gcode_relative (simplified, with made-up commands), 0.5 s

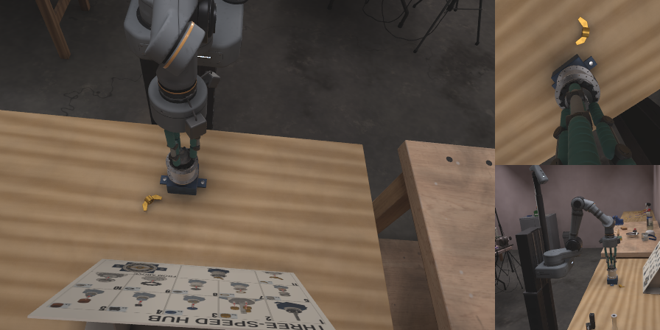R 449 85 136, 0 0 -100, 10 -99 0, 31. Base. Camera 868 162 795, -52 9 -85, -3 99 12

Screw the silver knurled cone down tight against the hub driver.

G91 G1 X0.2 Y0.1 Z0.4 A0.0 B-0.1 C0.4 S16.5
